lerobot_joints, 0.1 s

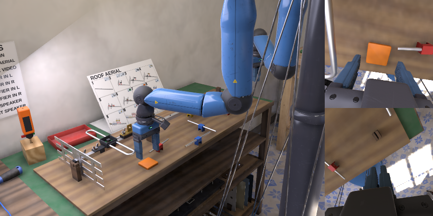R joints 43 -4 116 0 -112 -17, 314 -431 170, 0 0 -100, -42 -91 0, 9. L joints 25 -11 105 0 -94 -26, 343 337 71, 0 0 -100, -2 -100 0, 74. Torso joints 829. Base. Camera -415 1012 666, 65 -66 -38, -72 -69 -4
{"right_j1.pos": 42.5, "right_j2.pos": -4.3, "right_j3.pos": 116.3, "right_j4.pos": 0.0, "right_j5.pos": -112.0, "right_j6.pos": -17.5, "right_grip.pos": 9, "left_j1.pos": 24.7, "left_j2.pos": -10.5, "left_j3.pos": 104.5, "left_j4.pos": -0.1, "left_j5.pos": -94.1, "left_j6.pos": -25.9, "left_grip.pos": 79, "t1.pos": 828.6, "forward.pos": 0.0, "left.pos": 0.0, "turn_left.pos": 0.0}

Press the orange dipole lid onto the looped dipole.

{"right_j1.pos": 42.5, "right_j2.pos": -4.3, "right_j3.pos": 116.3, "right_j4.pos": 0.0, "right_j5.pos": -112.0, "right_j6.pos": -17.5, "right_grip.pos": 10, "left_j1.pos": 25.1, "left_j2.pos": -10.3, "left_j3.pos": 101.5, "left_j4.pos": -0.1, "left_j5.pos": -91.3, "left_j6.pos": -26.2, "left_grip.pos": 79, "t1.pos": 828.6, "forward.pos": 0.0, "left.pos": 0.1, "turn_left.pos": 0.0}
